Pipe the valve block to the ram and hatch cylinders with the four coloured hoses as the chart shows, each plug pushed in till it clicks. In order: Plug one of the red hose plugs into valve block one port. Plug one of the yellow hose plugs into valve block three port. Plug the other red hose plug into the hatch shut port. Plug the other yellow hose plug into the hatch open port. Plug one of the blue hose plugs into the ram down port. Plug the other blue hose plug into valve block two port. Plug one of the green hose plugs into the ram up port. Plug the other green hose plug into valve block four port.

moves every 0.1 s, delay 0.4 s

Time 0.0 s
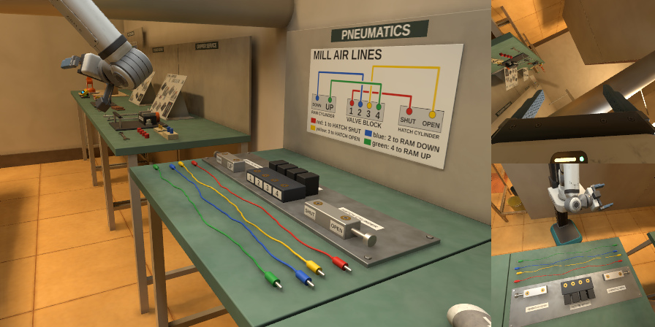C516 R393507495428507569435462434110e375437428

hold
R500501500
R500506500e500506500
R500512500e500513500
R500518500e499519500
R500523500e501522500
R500528500e503524501
R500528500e503524501
R500524500e501523500
R499522500e500522500
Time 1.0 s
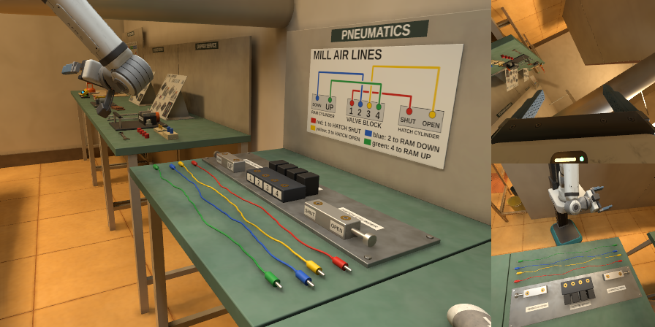C516 R393513495428507569435462434110e376444428

R500520500e499521499
R500521500e499522500
R500522499e499522499
R500522499e500522500
R500522500e500522500
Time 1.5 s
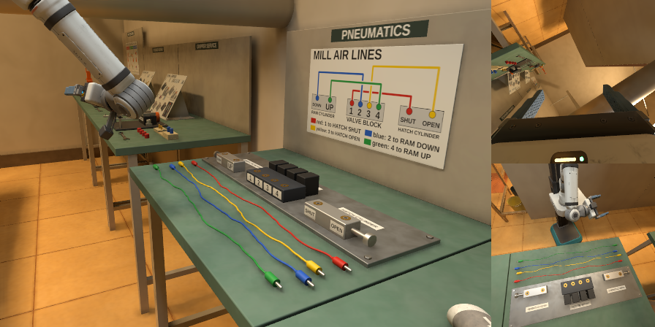C516 R392526495428507569435462434110e377456429

R500522500e500522500
R500521500e499522500
R500521500e499522500
R500521500e499522500
R500522500e500522500
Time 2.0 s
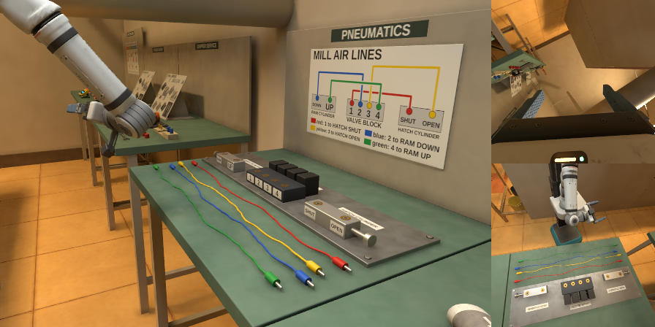C516 R393537495428507569435462434110e377467429

R500521500e499521500
R500517500e497520499
R500511500e496515498
hold
hold
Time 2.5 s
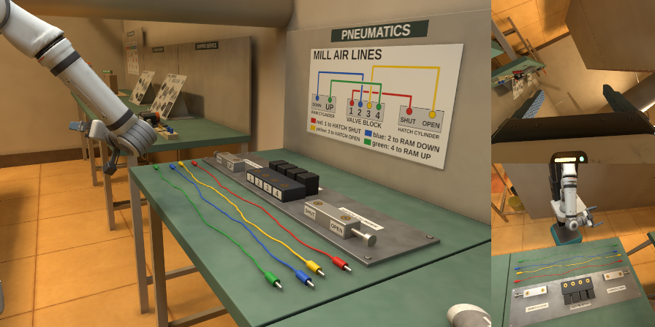C516 R393548495428507569435462434110e376478429

hold
hold
R499501500
hold
R502501502499500499460
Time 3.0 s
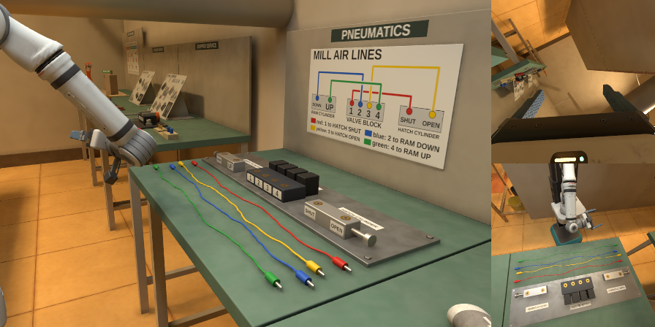C516 R393552495428507569435462434110e375482428

R506501505498501497460
R512503510496501493460
R519505516493502488460
R526507522491502485460
R530507525490503484460
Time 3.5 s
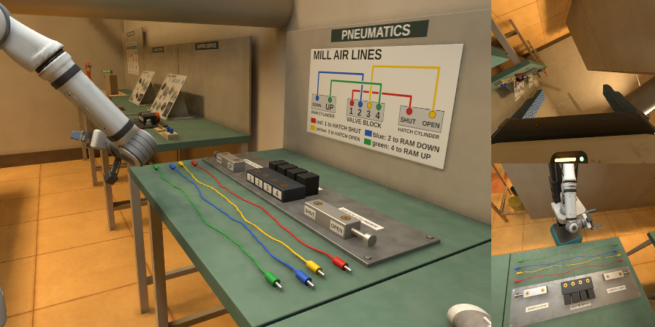C516 R393552496428509569434463435106e375482428

R534507528490503483460
R537507530489503482460
R541508533490503482468
R544508536490503483500
R546508537492503485500
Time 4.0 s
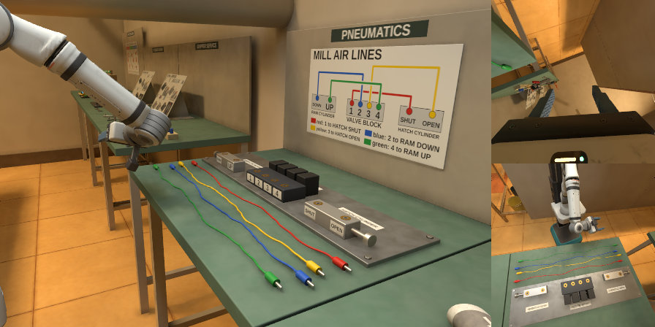C516 R406555506436536568423471442061e376483431

R546508538493503487500
R545509538495502488500
R545512538496502490500
R544516537498501491500
R542522536500501493500
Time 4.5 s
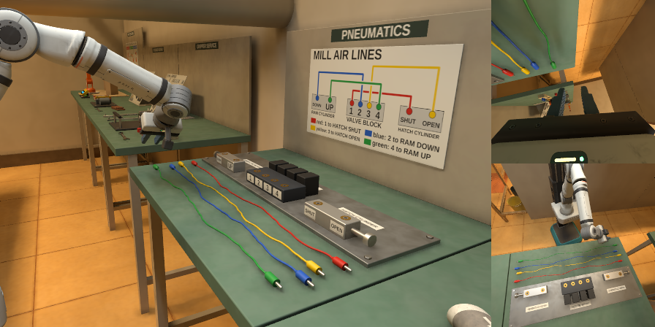C516 R428559524452562562415485449029e383489441

R537527532501501494500
R530531526501501495500
R522527519502501496500
R514520512
R507512506501501499500
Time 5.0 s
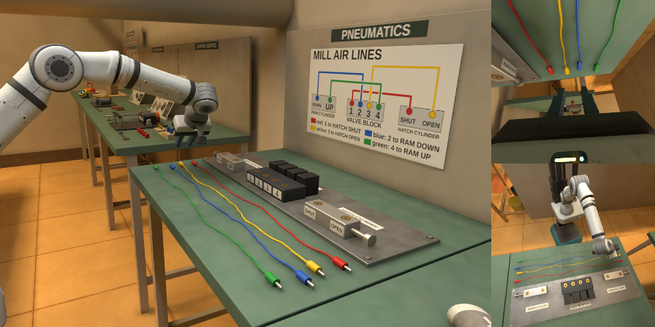C516 R449568543462570560413496451029e398507455

hold
hold
hold
hold
R498503504
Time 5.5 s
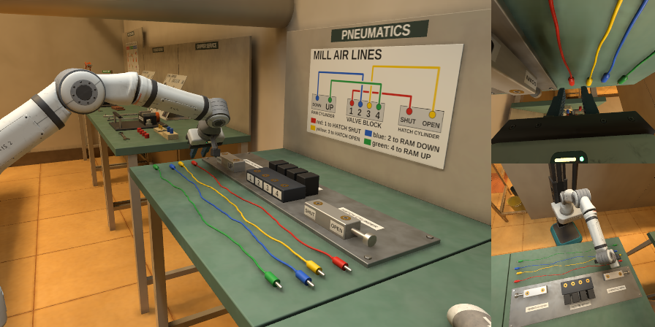C516 R456577549465571562413500451029e403515459

R496507509
R493513516
R492516519
R492517518
R494515513
R496510508
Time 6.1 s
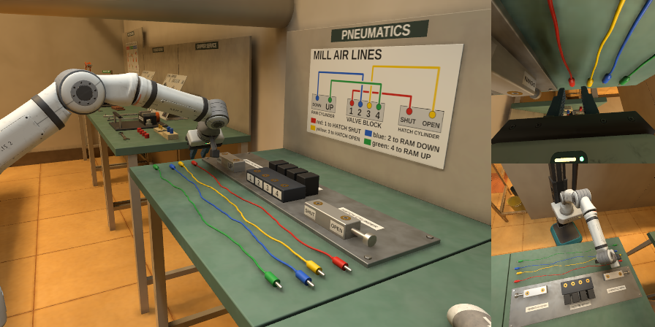C516 R455579551466571562413500452029e403517461

R497506505
R498503502
hold
hold
R500499500500501500471
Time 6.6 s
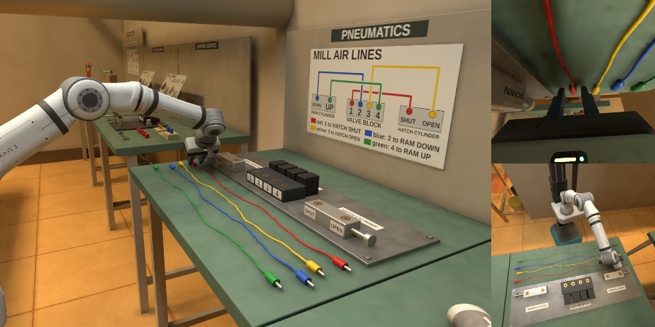C516 R452586558466571562413500451029e402521465

hold
hold
hold
hold
hold
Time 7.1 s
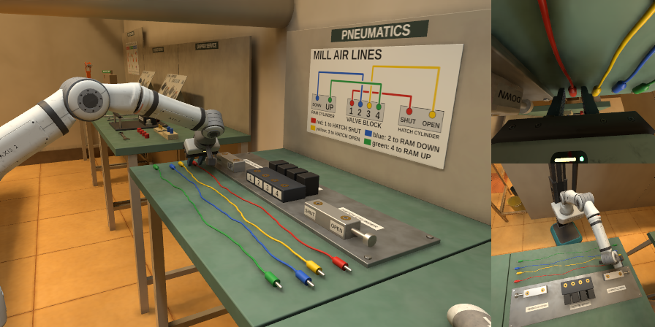C516 R452586558466571562412500452021e402520465

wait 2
R500494500501501498500
R501487499502502496500
R501478496503504492500
R502475493504507487500
R501473489505508484500
R501473486504508483500
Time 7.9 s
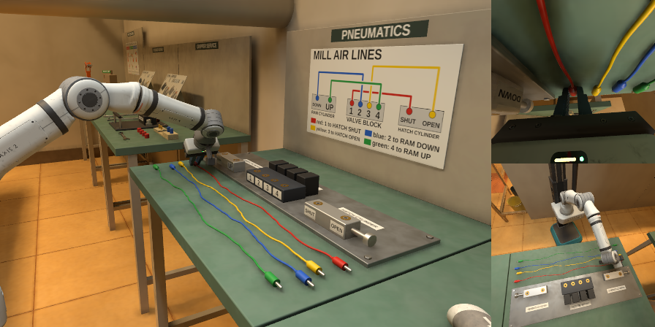C516 R452585558468571563412501453014e401518464

R502473485502508482500
R502474484500508481500
R502475481498507481500
R503477477497506482500
R506480474495506482500
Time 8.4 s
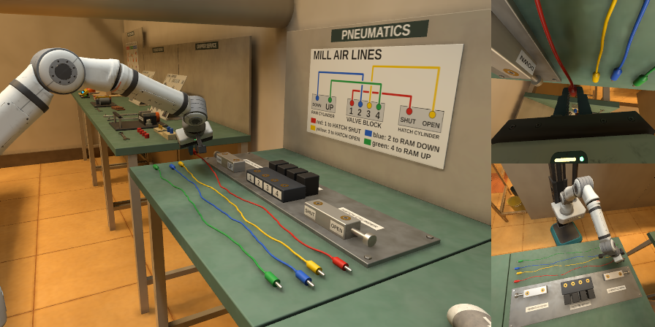C516 R453573554493570571410526465014e388499455

R508483472493506482500
R509486470492505482500
R510489468491504483500
R511492467489503484500
R512494467487502485500
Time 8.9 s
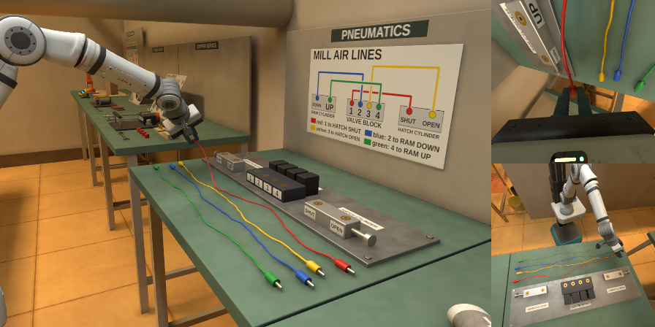C516 R455562543524571566420553473014e375486445

R513496466486502485500
R514497465486501486500
R514499466485500487500
R514500466484499489500
R515500467483499490500
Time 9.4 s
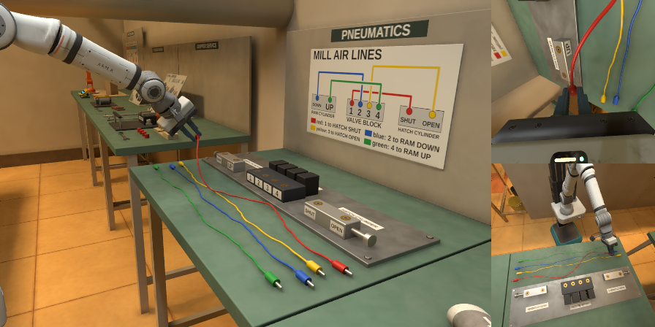C516 R460557526548571552436568465014e367481438

R517501468482498490500
R520503471481497491500
R522504473481496492500
R525505478482495494500
R527506482482494495500
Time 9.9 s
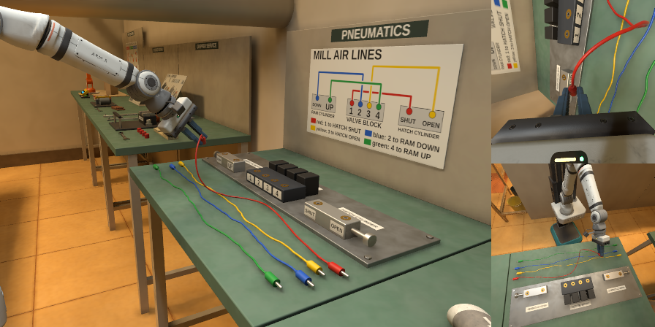C516 R468557509562571533451568446014e365480435

R529507488482493495500
R529508494482493496500
R528509499482492497500
R528509503482491497500
R526508505483490497500
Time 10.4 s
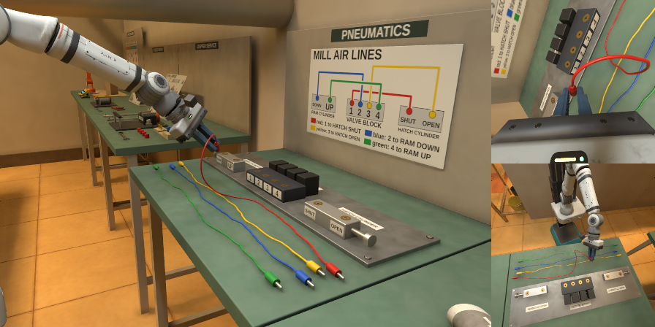C516 R480559498568571517465552422013e372483437

R525508508484490498500
R524508509484489499500
R523508510484489499500
R520507510486489499500
R516506509488490499500
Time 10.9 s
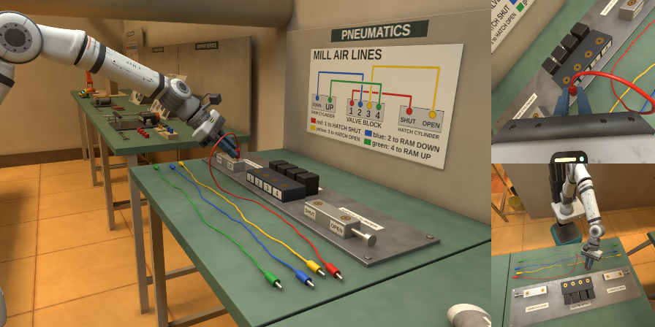C516 R494563498570571505481526405013e383491445

R512504506492492499500
R509502504496495499500
R504501502498498500500
hold
hold
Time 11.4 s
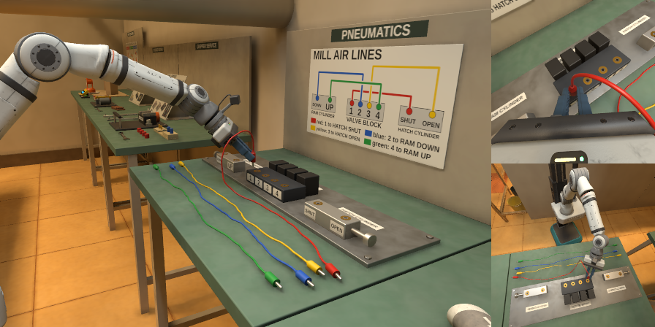C516 R504567503571571501499502400013e391499451

hold
hold
hold
R501503500501500498500
R501506501501500497500
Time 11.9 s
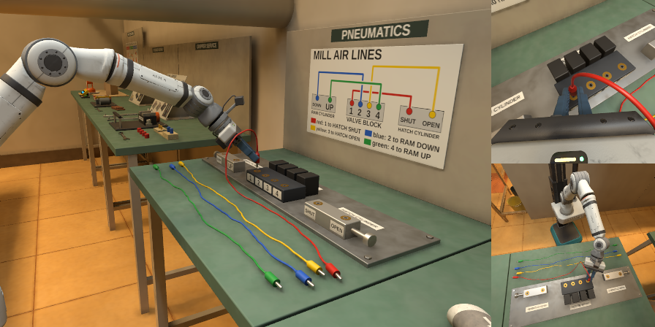C516 R506568504571571501502500400013e392500451

R501507501
R500505501500500499500
R500504500
R499505500
R500506500
R500506500
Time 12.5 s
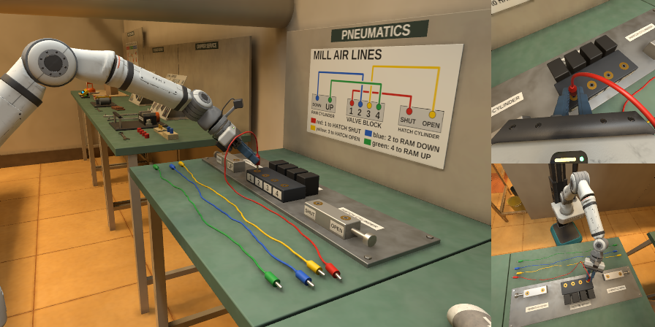C516 R506570505573569502502500400013e392500452

R500505500
hold
hold
R500509500
R500515500500500502500
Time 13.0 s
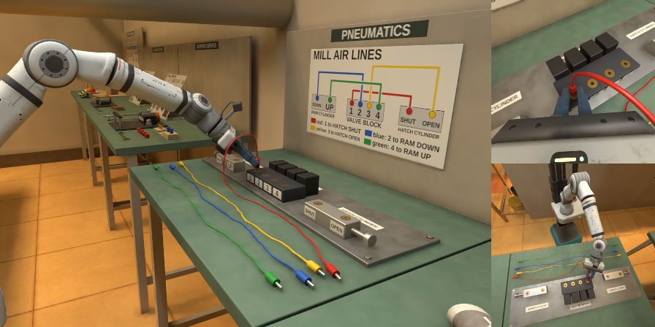C516 R506572505573568502502500400013e392500452

R500518500500500503500
R500517500500500504500
R500518500
R500517500499500504500
R500508500499500503500
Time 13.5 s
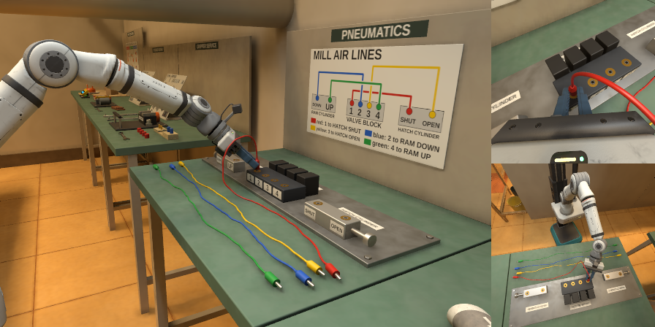C516 R506573504573568502502501400014e393501452

R500504500499500502500
R500501500500501501500
R500500500
R500500500500500500500
hold
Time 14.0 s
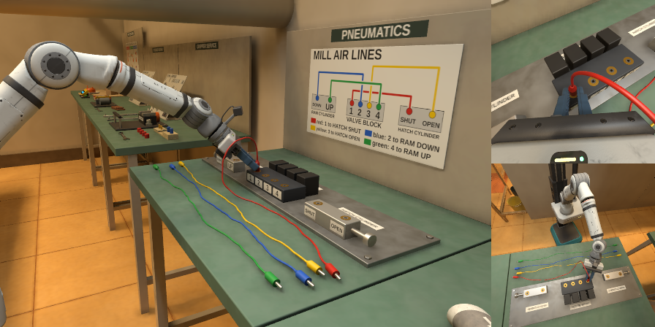C516 R506575505573569502502500400014e393501452

hold
R500500500500500500515
hold
hold
hold
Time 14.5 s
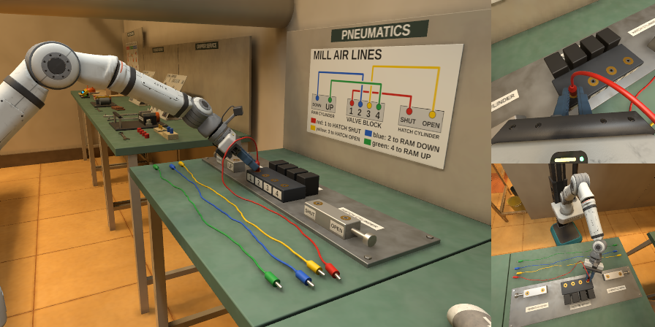C516 R506575505573569502502500400014e393501453

hold
hold
hold
hold
R494494500502500500500
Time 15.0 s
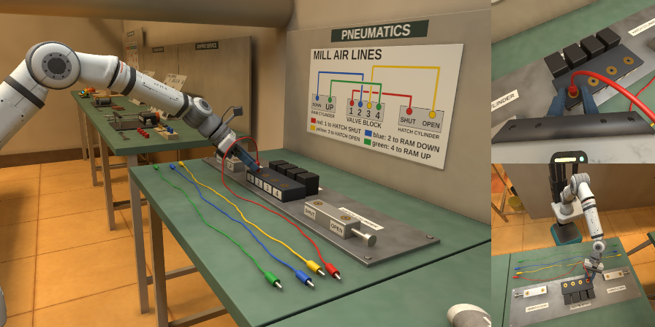C516 R506575505573569502502500400029e393501453

R489489500504500501500
R483483501509501501500
R482483502515501502500
R481483503518501503500
R482484503519501504500
R482485505519501506500
R481486505519501507500
R480486506519501508500
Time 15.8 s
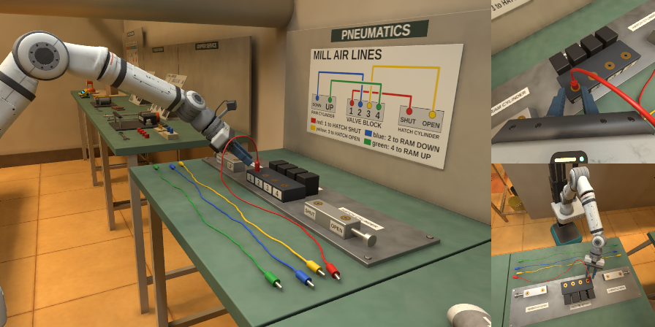C516 R499568505571569512501516401029e386493447

R480487507518501508500
R480489509517501510500
R479491510516501511500
R479492513516501512500
R478494514515501513500
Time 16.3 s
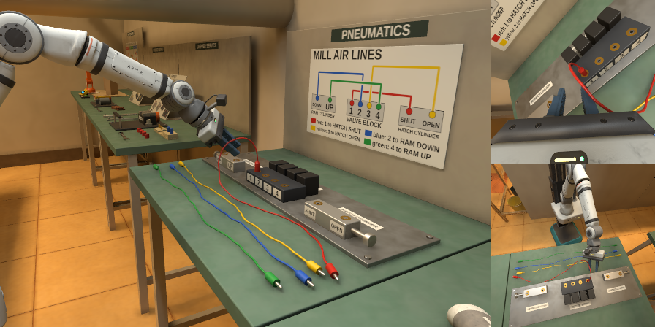C516 R490561508564569533495547412029e379487440

R479496515514501515500
R480497516514501516500
R481499517513501516500
R481502518512501516500
R481504518510501517500
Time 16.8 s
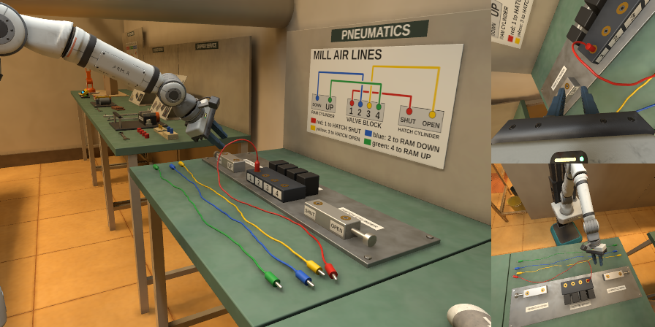C516 R479557514551569551481566428029e376484436

R482506519509500518500
R483506519508500519500
R484507518507501519500
R483508517506501519500
R483509517505501519500
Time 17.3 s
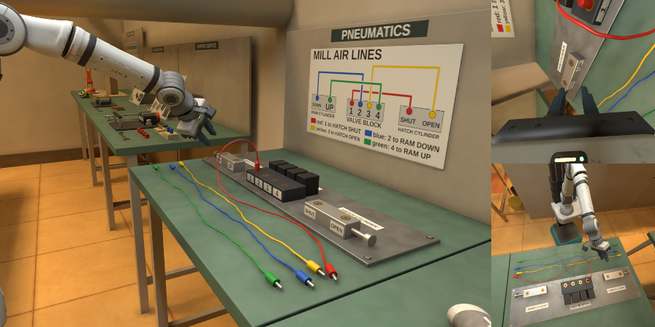C516 R469558522532570564460571443029e378485438

R484510517503501520500
R484511516502501520500
R484512515501501520500
R485513515500501519500
R486514514498501519500
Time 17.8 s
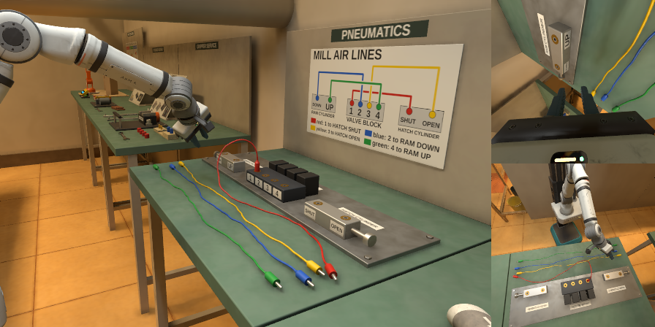C516 R461562531510570571436559451029e383489442

R486515513497501520500
R486516512496501520500
R487517511495501519500
R489516509494501516500
R491514507495501514500
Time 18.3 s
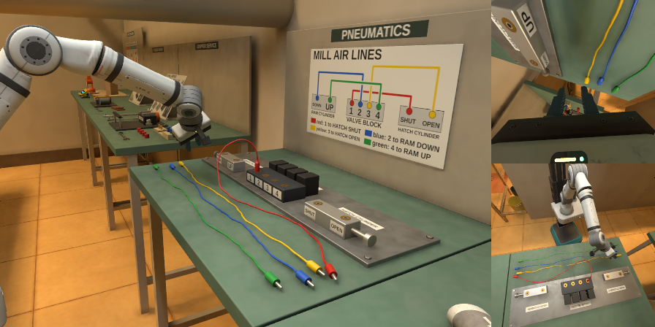C516 R453568539487570570419533452029e390496448

R493511505496501510500
R495508504497501506500
R497504502499500503500
hold
hold
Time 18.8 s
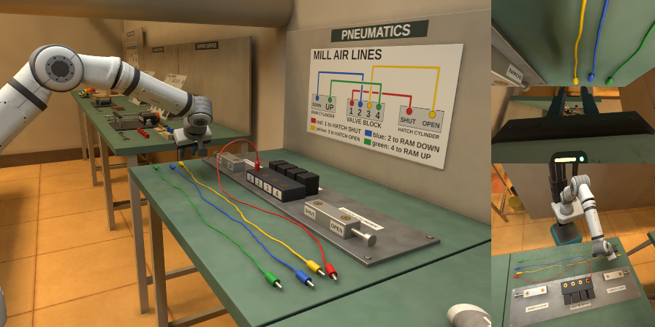C516 R447576544468570564412504452029e396505455

R500499500
hold
hold
R497503505
R494506511
R491512518
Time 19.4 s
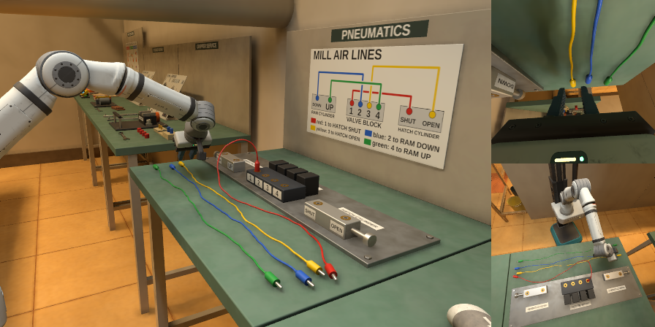C516 R446577545465569563412500452029e396506455

R489515521
R490516519
R492513516
R495509510
R497507506
R498504502
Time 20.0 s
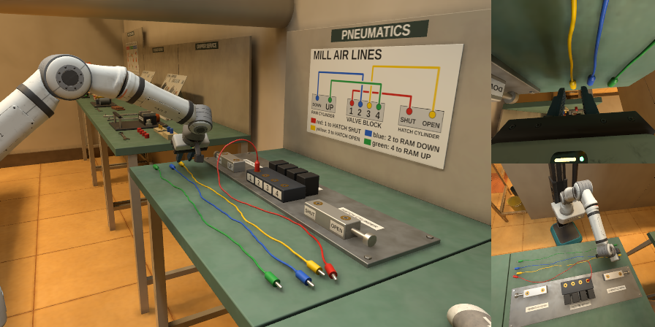C516 R443583552465569563412500452029e396509460

hold
hold
R500499500500500500472
hold
hold
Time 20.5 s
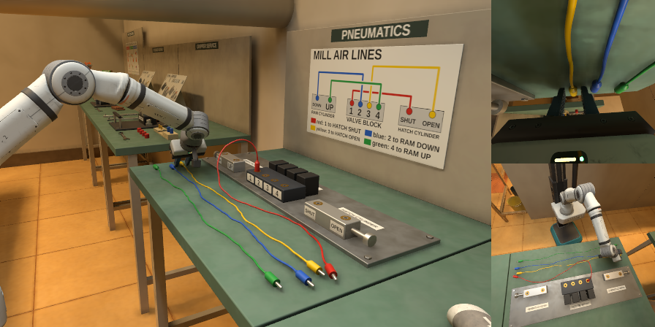C516 R441587556465569563412500452028e396511462

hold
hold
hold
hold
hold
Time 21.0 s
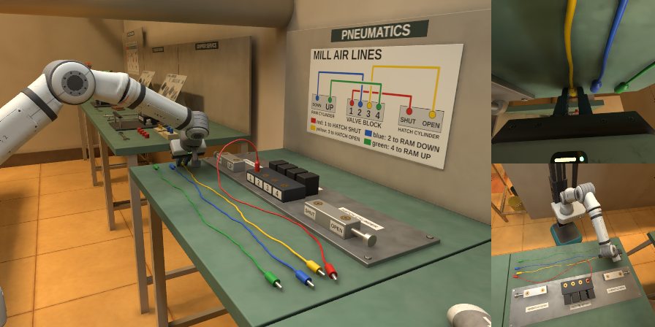C516 R441586556465569563412500452014e396511462

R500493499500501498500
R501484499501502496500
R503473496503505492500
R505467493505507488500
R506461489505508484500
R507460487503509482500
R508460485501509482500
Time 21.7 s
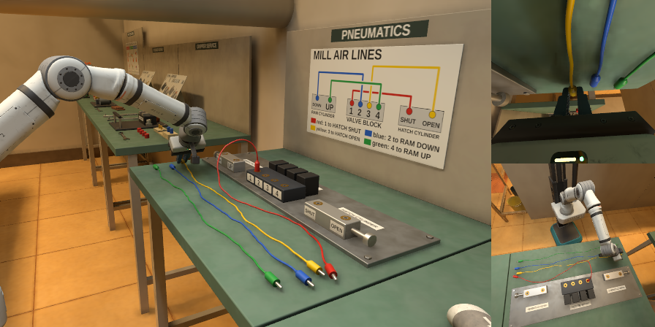C516 R441581555471570565411505455014e393506460

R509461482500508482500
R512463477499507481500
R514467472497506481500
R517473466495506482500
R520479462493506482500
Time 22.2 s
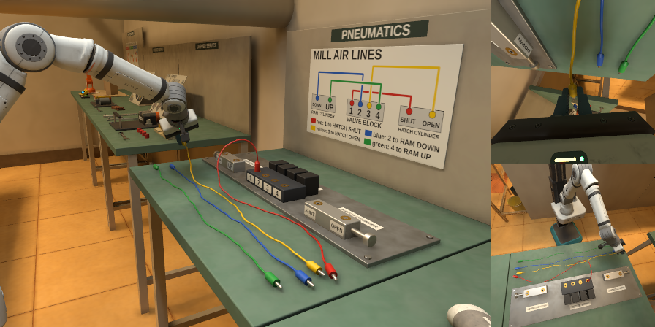C516 R445562548502570571411534469014e378490448

R522485459492505482500
R522489458490504483500
R523494456489503484500
R524497455487503484500
R524500455486502485500
